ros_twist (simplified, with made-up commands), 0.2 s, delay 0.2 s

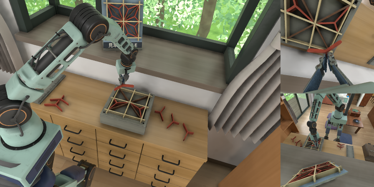R 578 -202 173, 24 16 -96, -59 81 -2, 5. Base. Camera -269 -451 934, 71 11 -69, 26 -96 12

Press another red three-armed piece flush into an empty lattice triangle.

twist: {linear: {x: -0.009, y: -0.182, z: -0.031}, angular: {x: 0.00, y: -0.05, z: 0.33}}
gripper: {position: 0.000}
cmd_vel: {linear: {x: 0.000, y: 0.000}, angular: {z: 0.00}}
